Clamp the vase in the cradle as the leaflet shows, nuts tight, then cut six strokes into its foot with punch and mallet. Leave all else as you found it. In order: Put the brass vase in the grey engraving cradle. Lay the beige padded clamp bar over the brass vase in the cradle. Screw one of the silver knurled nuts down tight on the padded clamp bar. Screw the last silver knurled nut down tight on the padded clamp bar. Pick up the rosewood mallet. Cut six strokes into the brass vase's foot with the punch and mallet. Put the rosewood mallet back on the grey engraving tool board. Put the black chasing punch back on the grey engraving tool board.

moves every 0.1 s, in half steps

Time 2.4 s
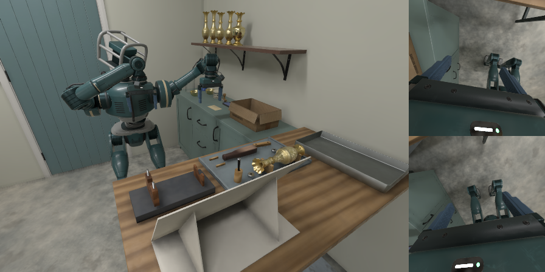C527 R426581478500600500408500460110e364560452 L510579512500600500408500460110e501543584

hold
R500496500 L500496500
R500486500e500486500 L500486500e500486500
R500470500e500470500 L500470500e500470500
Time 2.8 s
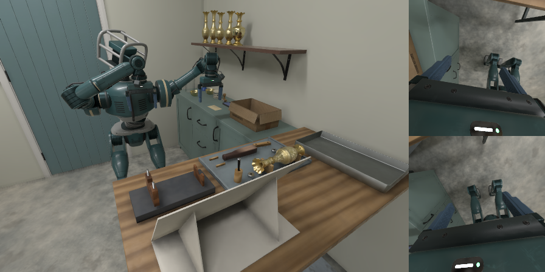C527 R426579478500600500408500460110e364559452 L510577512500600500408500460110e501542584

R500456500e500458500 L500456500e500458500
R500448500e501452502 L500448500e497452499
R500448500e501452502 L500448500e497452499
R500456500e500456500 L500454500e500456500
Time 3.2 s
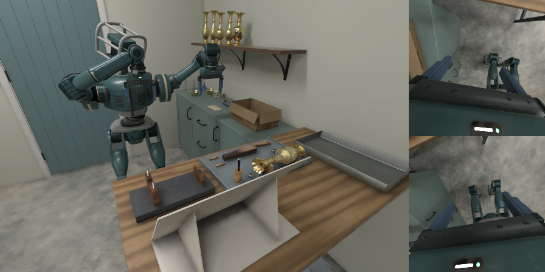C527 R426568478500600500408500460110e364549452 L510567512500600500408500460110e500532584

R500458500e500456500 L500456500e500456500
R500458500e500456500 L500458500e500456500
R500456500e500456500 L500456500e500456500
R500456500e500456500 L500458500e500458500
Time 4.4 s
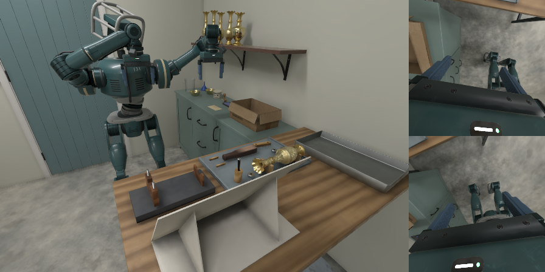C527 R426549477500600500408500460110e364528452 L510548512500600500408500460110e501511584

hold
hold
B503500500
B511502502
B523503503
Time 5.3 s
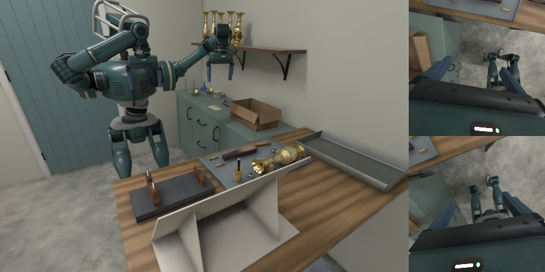C527 R440549459500600500409500458110e376528435 L523548495500600500409500458110e510511570

B564509509
B567509509
B567510509
B566510510
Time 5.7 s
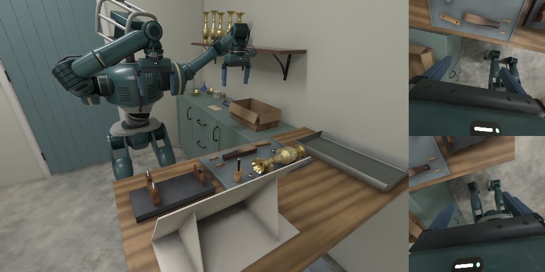C527 R458549437500600500410500456110e394528411 L540548475500600500410500456110e525511549

B561509509
B555508508
B547507507
B539505506
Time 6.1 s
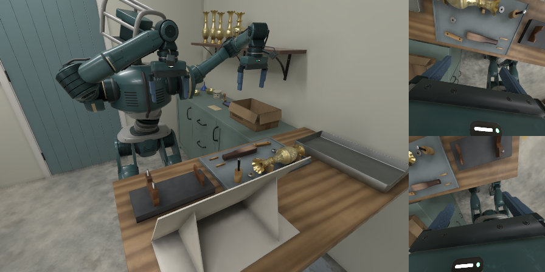C527 R472549419500600500411500454110e411528391 L554548460500600500411500454110e538511533

B528504504
B516502502
hold
hold
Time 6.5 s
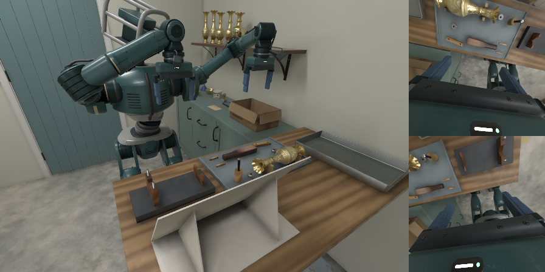C527 R476549415500600500412500453110e416528384 L557548456500600500412500453110e542511527

hold
hold
hold
hold
hold
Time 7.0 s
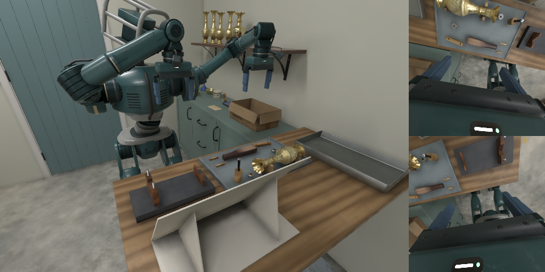C527 R476549415500600500412500453110e416528384 L557548456500600500412500453110e542511527

E494504
E473518
E441540
E412560
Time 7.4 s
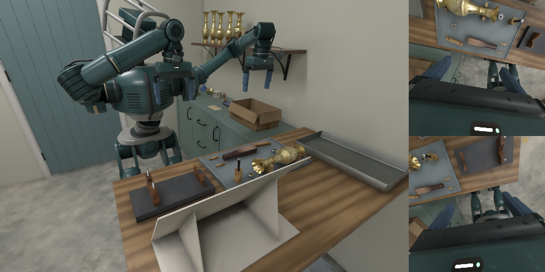C527 R476549415500600500412500453110e416528384 L557548456500600500412500453110e542511527

E399568
E409562
E438542
hold
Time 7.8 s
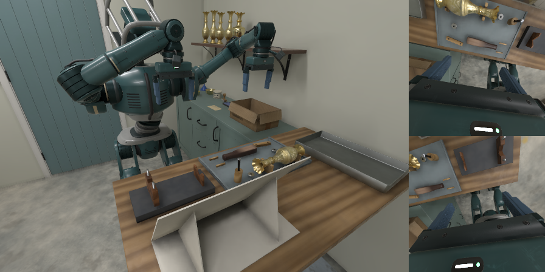C527 R476549415500600500412500453110e416528384 L557548456500600500412500453110e542511527

hold
hold
hold
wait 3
L503500503
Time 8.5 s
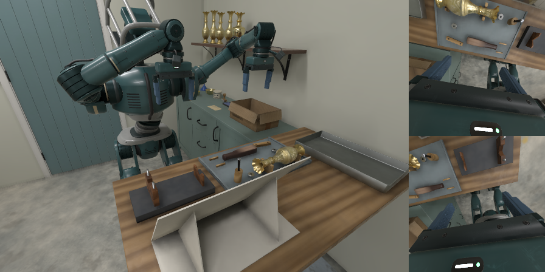C527 R476549415500600500412500453110e416528384 L557548456500600500412500453110e542511527

L511502506497502500500
L523504513e501512514
L534510522494504501500e502518523
L544514531492506501500e504528529
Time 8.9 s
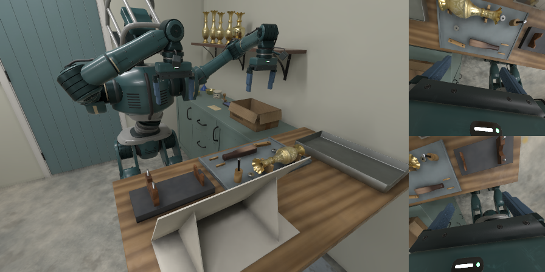C527 R476549415500600500412500453110e416528384 L562549459500600496411498455110e543514530

L552520537490508502500e506538533
L560530541490512502500e506544533
L563540543489516501500e509552533
L564552542489518501500e512562530
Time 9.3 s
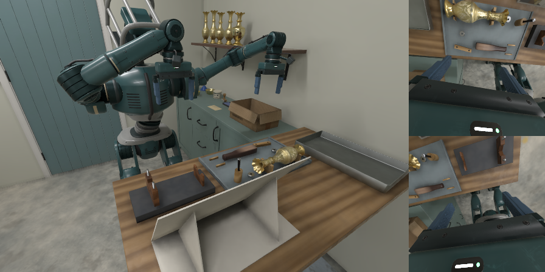C527 R476549415500600500412500453110e416528384 L575556468497599488407493464110e544523537

L562564538490522502500e515570523
L558578530490528502500e517574514
L550586518490534502500e519580505
L542594503493540502500e520578491
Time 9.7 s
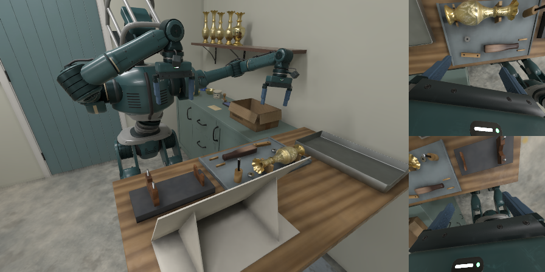C527 R476549415500600500412500453110e416528384 L587572473491598482402489486110e548539540

L533596488496544499500e523572478
L527596473497548497500e522572466
Re500500500 L519588458497554497500e524566455
L510582446499556494500e523554447
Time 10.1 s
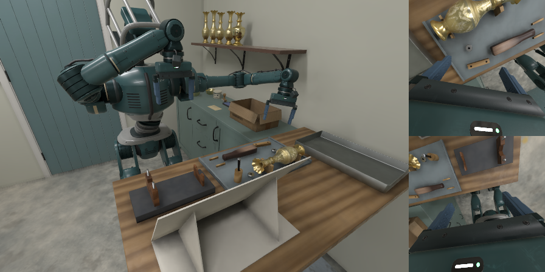C527 R476549415500600500412500453110e416528384 L592592467486598484403489521110e552554534

L509570432500560490500e523542437
L504560429502560488500e521536430
L502542432503558487500e518520434
L500530433504554488500e513510436
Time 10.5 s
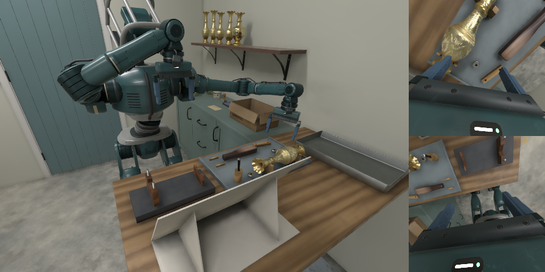C527 R476549415500600500412500453110e416528384 L592603452488599491421496561110e557561520

L504518439506550487500e511502439
L503510443506546487500e507502444
L502504453504538485500e507496454
L503500461504530488500e503492464
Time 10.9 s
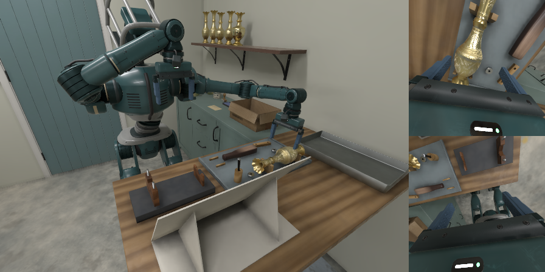C527 R476549415500600500412500453110e416528384 L593605441496600498443499582110e558561507

L503496471505524491500e502492473
L501496480504516493500e502494478
L500498490501508496500
hold
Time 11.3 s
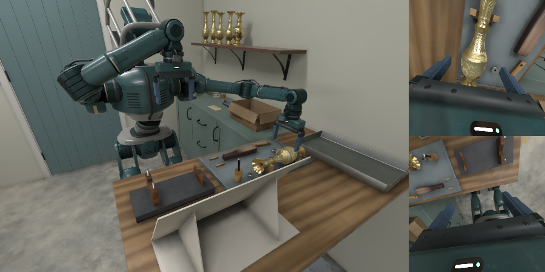C527 R476549415500600500412500453110e416528384 L593604437500600500451500587110e558560503

hold
L513518503500500500492
L523536506
L521556506
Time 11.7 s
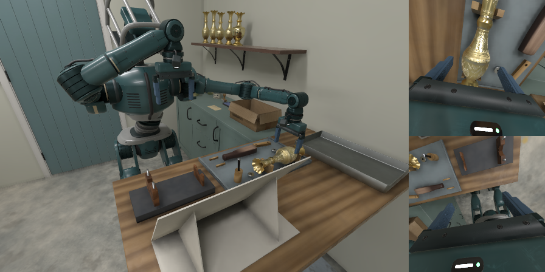C527 R476549415500600500412500453110e416528384 L596609438500600500452500588102e558561502

L509564502
L502558501
L500548500
L500538500
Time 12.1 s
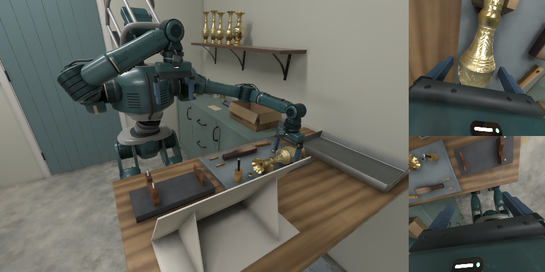C527 R476549415500600500412500453110e416528384 L597621438500600500452500587102e558565502

L500532500
L500518500
L500508500
hold
hold
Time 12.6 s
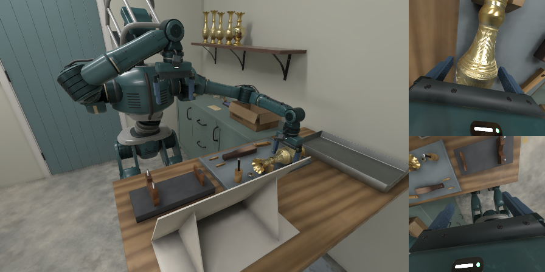C527 R476549415500600500412500453110e416528384 L597624438500600500452500587102e558566502

L500500500500500500460
L500500500500500500460
L500500500500500500460
L500500500500500500460
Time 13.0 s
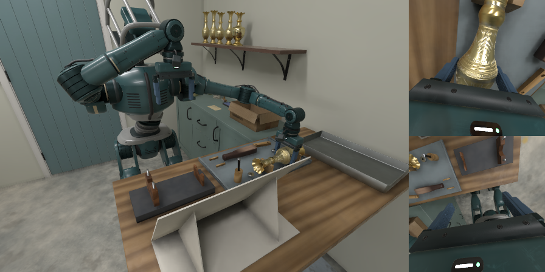C527 R476549415500600500412500453110e416528384 L597624438500600500452500587080e558566502

L500498500500500500460
L500498500500500500490
R484504492e479494491 L500480500500500500490
R455508476e442486476 L500448500500500500490
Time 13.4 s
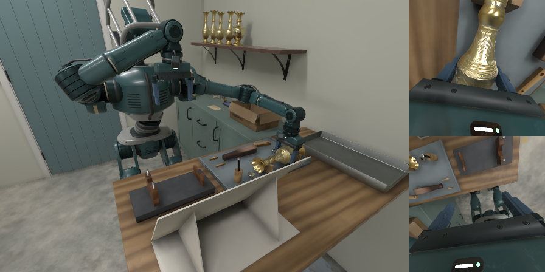C527 R474550414500600500412500453110e415528384 L597622438500600500452500587077e558566502

R426512458e406478467 L498414499
R408514448e382470471 L497392497
R402516446e370470479 L489388494
R401518447e368472491 L473394488
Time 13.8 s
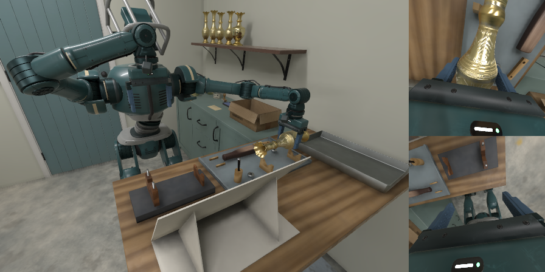C527 R455553404501600500412501453110e391522378 L595601437500600500452500587077e558560502

R399518446e371480500 L448412478
R401516445e379502502 L424432469
R401516445e392526502 L409456462
R402518446e397538506 L402476459
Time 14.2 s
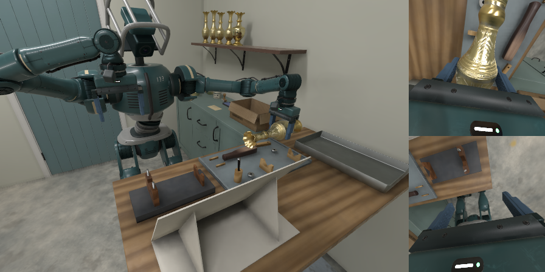C527 R434557392501600500412501453110e366523379 L579589431501600500451500587077e559557500

R401518445e400542511 L398486458e500498482
R402518446e405542518 L396488459e501490477
R401518445e409542526 L395488458e498484470
R401518445e414542533 L396490456e498482465
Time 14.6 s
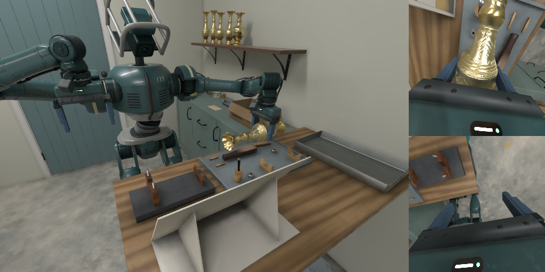C527 R413561381501600500412501453110e345532383 L558587423501600500451500587077e558556495

R402518446 L398488458e497480459
R402518446 L398488458e492476452
R411516451 L399488459e489472447
R426512458 L398488458
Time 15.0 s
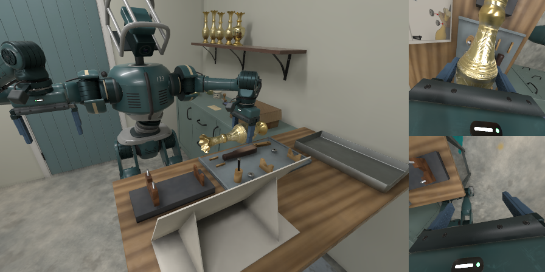C527 R393565371501600500412501453110e329540391 L536585414501600500451500587077e557550485

R450508472 L399488459499502502500e483480439
R479502488 L398486458e476468434
L399488459e472474430
L399488459e465484425
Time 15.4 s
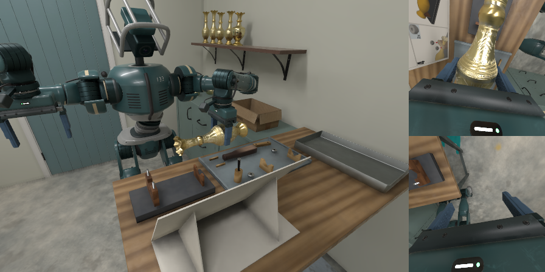C527 R389565368501600500412501453110e326542394 L515582406501600500452500588077e552546471

R500500500 L399494459e460492423
L399504459e454496424
L401518460e453498431
L407534462
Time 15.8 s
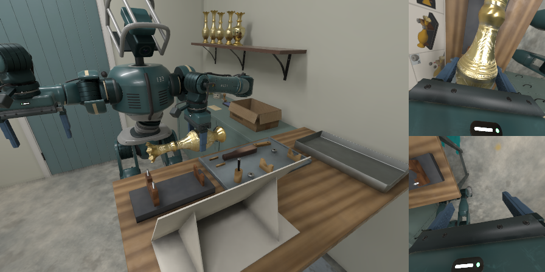C527 R389565368500600500412500453110e326543394 L494585398500600500452500588077e542544456

L416552467
L426570470
L442572476
L457566483
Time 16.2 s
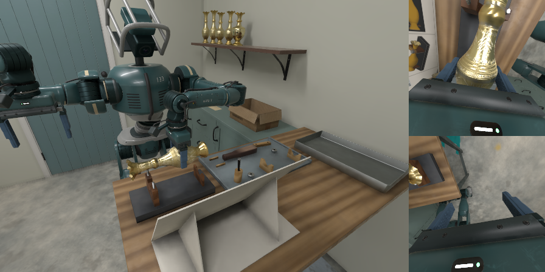C527 R389565368500600500412500453110e326542394 L479599392500600500452500588077e533550445

L475546490
L488520496
R500500500 L498502499
hold
hold
